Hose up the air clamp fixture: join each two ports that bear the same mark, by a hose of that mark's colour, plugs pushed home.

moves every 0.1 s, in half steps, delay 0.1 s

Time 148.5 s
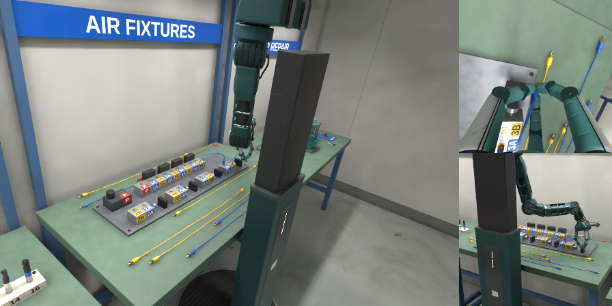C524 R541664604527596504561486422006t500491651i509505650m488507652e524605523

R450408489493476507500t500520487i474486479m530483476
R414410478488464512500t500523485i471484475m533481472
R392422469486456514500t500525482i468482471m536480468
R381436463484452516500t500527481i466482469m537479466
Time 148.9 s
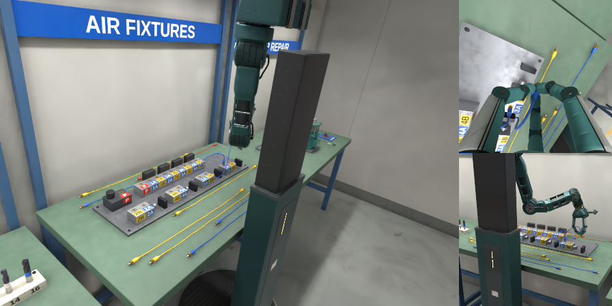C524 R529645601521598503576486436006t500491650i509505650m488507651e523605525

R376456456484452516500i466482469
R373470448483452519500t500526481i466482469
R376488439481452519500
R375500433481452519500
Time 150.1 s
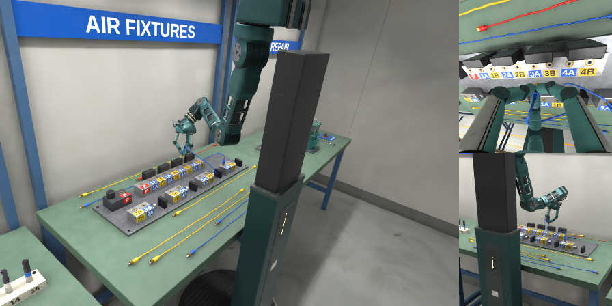C524 R459649562497597475596510527005t500491650i509505650m488507651e510605524

R491554491
R497538496
R500520500t500525482i469482472m534480470
R500510500t500520487i474485479m529483478
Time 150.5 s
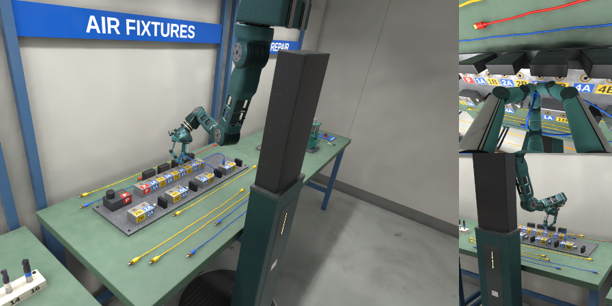C524 R457659560496596472595513530005t500491650i509505650m488507651e510605524

Rt500519488i476486481m528484479
hold
hold
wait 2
R494504501512504502500
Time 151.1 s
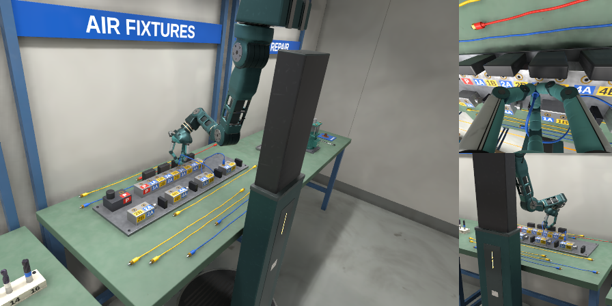C524 R457660560495596473595513530006t500491650i509505650m488507652e510605524

R490508501523508505500
R492506501519506503500
R498504498
R500506498
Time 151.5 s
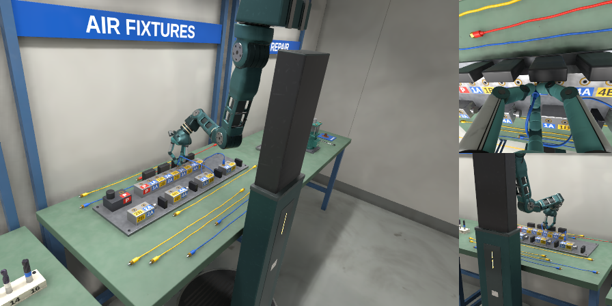C524 R456661561493598483595512528006t500491650i509505650m488507652e512606519

R502508500
R500506502
R500508500t500522485i472484477m531482475
R500510500500500500500t500525483i469482473m534480471
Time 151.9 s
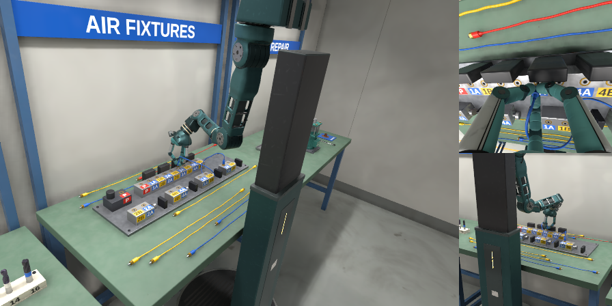C524 R456661560492598484595512528006t500491650i509505650m488507652e512606519

Rt500527480i467481469m537479467
hold
hold
R500512500
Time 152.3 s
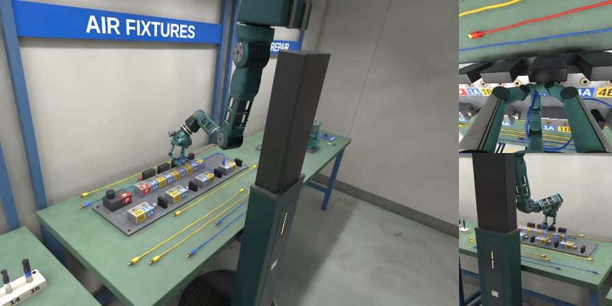C524 R456662560492599485595512527005t500491650i509505650m488507651e512606518

R500514498
R500516498
R498518498
hold
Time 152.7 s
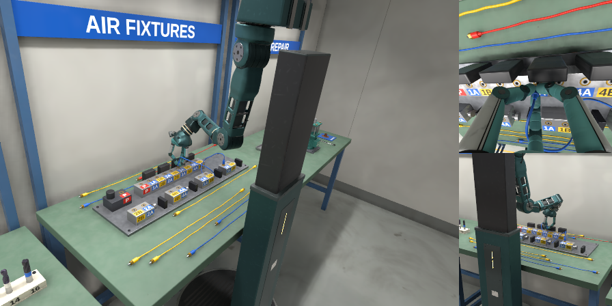C524 R456662560492599485595512527005t500491650i509505650m488507651e513606518

hold
hold
R498508500
R498502500
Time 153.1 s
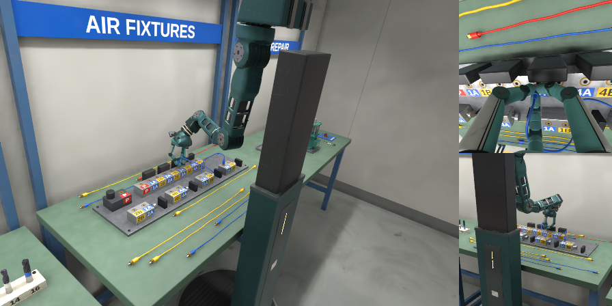C524 R456662560492599486596512527005t500491650i509505650m488507651e513606518

R498496500
R498492500
R498494500
R498498500t500522485i472484476m532482474
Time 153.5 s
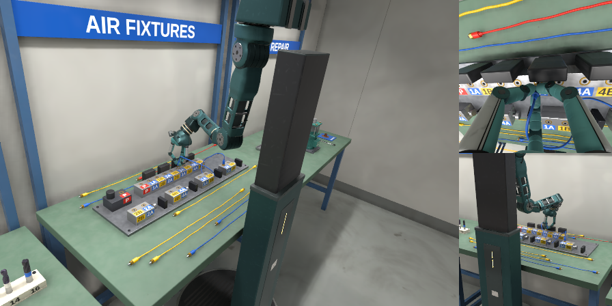C524 R456661560492598484595512527005t500491650i509505650m488507651e513606518

Rt500518489i476486482m528484480
hold
hold
hold
hold
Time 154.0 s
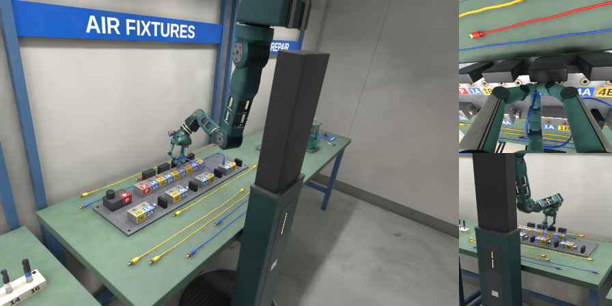C524 R456661560492598484595512528006t500491650i509505650m488507652e512606519

hold
R500500502
R500502502
R500504500
R500506500
R500508500t500521487i474485479m530483477
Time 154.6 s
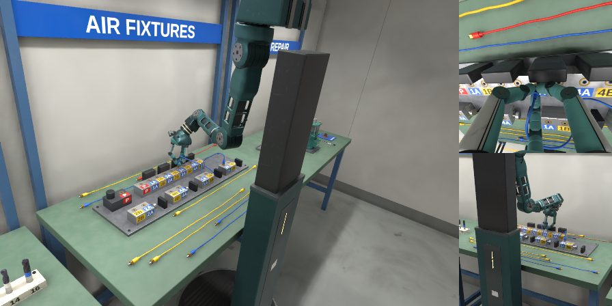C524 R456661561492598484595512528006t500491650i509505650m488507652e512606519

R500510500t500523484i471483475m533481473
Rt500526482i468482471m536479469
Rt500527480i467481468m537479466
Ri467481469
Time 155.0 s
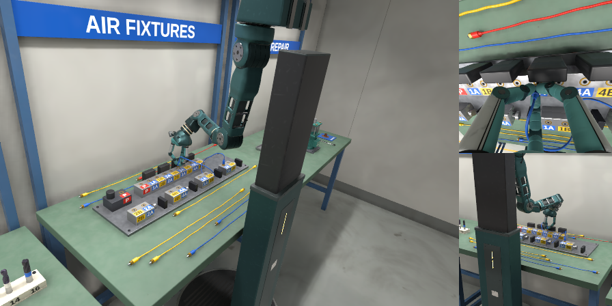C524 R456662560492598484595512527006t500491650i509505650m488507652e512606519

hold
hold
R498512500
R498514500
R498516500
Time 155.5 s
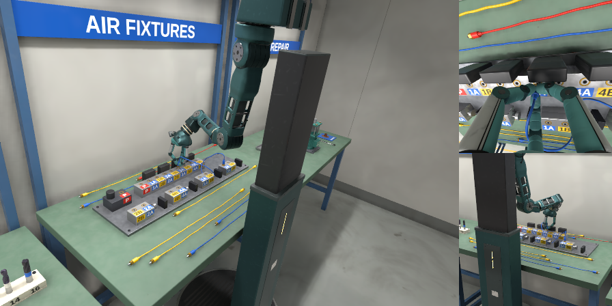C524 R456662560492599485595512527005t500491650i508505650m488507652e512606518

R498518500
hold
hold
hold
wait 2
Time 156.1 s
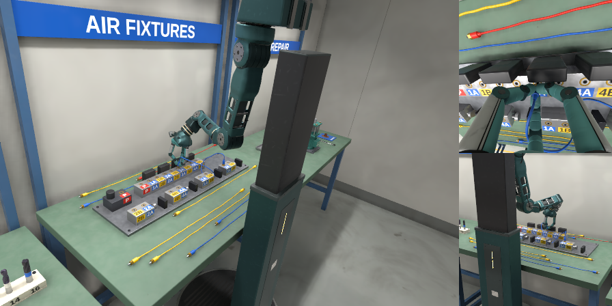C524 R456662560492599485596512527005t500491650i508505650m487507652e512606518

R496512503495498497500
R494508503493498493500
R492508503493498491500
R493508505493498493500
R493512505
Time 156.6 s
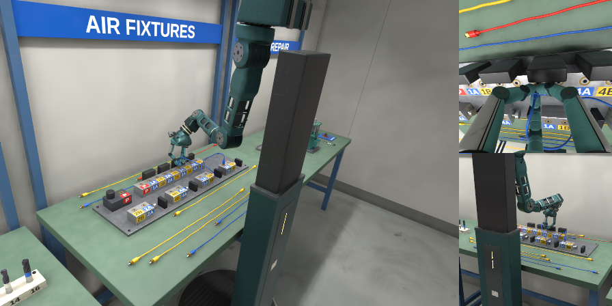C524 R456662560495598483596509527005t500491650i508505650m487507652e511606520

R492514503496498499500
R492518503
R492520503
hold
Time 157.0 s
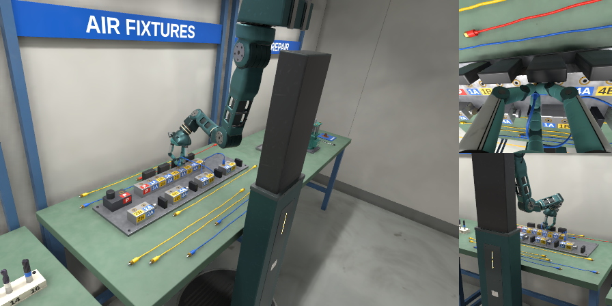C524 R456662560496598482596509526005t500491650i508505650m487507652e511605521

R492520503
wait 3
R494514503
R496506501
R496500501
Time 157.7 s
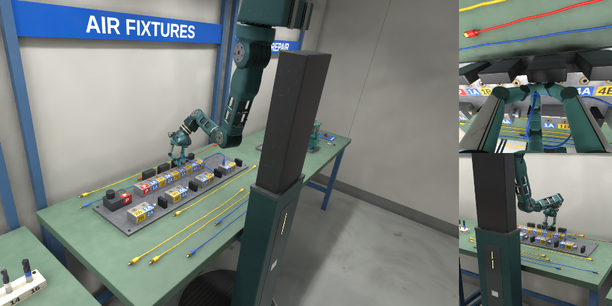C524 R456662560496598482596509527005t500491650i508505650m487507652e511606520

R496494501
R496490501
R498490500
Rt500522486i472484477m532481474
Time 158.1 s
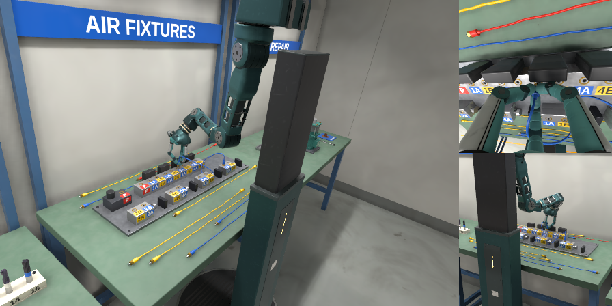C524 R456660561497598481596509527005t500492650i509505650m487507652e511606521

Rt500518489i476486482m528484479
hold
hold
R502486498504490499500
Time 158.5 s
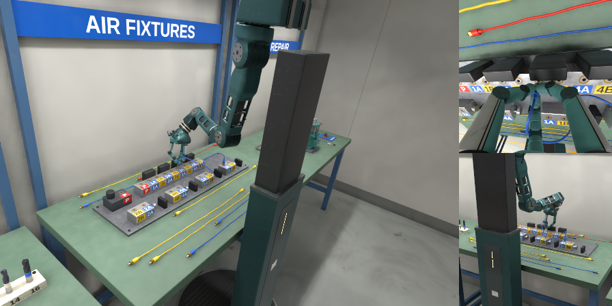C524 R456660560497598481596509527006t500491650i509505650m487507652e510605521

R503472495512480498500
R505468493522464501500
R508474489530450500500
R510484488538438498500
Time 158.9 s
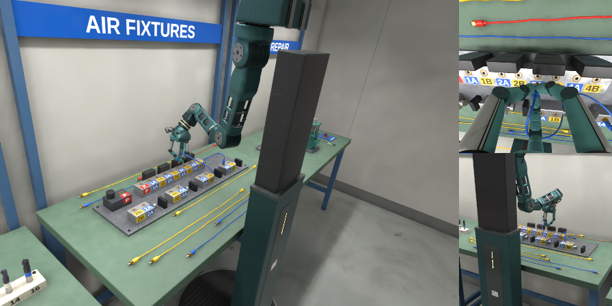C524 R457655560499600491589505546006t500491650i509505650m487507652e511606520

R508492489540432500500
R508498489540430500500
R508502489540430498500
R509506491538430498500
